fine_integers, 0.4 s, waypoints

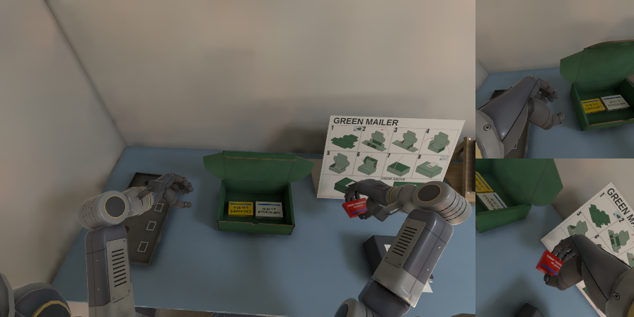R 452 -333 910, 0 -1 -100, 93 36 -1, 42, tips 16 17 124, 21 74 126, 4 74 125, -12 73 122, -27 83 109. L 430 171 953, 10 -56 -82, -98 -18 0, 33, tips 15 -23 124, 21 -71 126, 4 -71 125, -12 -72 122, -27 -74 109. Base. Camera 110 5 1503, 65 4 -76, 6 -100 0
45241,-33333,91027,17737,25913,-111,4161,1578,1712,12428,2127,7387,12560,447,7360,12529,-1223,7297,12163,-2746,8344,10904,43024,17130,95257,20531,-17207,6449,3347,1512,-2278,12442,2117,-7105,12552,419,-7144,12492,-1246,-7213,12168,-2745,-7376,10900,0,0,0

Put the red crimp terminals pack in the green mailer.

47149,-18685,91733,20616,23685,-41,2694,1678,2913,12328,2092,6788,12479,464,6962,12429,-1323,6997,12063,-2746,8244,10904,43018,17149,95256,20530,-17206,6452,3379,1499,-2247,12446,2118,-7048,12477,420,-7146,12476,-1248,-7176,12171,-2747,-7398,10903,-16,-14,1
